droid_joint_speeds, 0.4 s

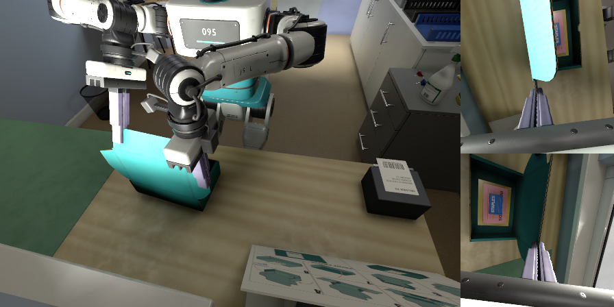R joints 116 24 -98 95 -97 81 -17, 575 -77 971, 55 -1 -84, 84 -2 55, 2. L joints 105 16 -98 52 103 -96 -55, 598 144 903, 1 0 -100, -100 2 -1, 2. Torso joints 221. Base. Camera 859 323 1335, -62 -25 -74, -31 95 -6

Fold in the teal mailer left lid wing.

[0.02, 0.11, -0.19, 0.64, -0.76, -0.10, 0.69, 0.92, 0.00, 0.00, 0.00, 0.00, 0.00, 0.00, 0.00, 1.00, 0.000, 0.000, 0.000, 0.000]
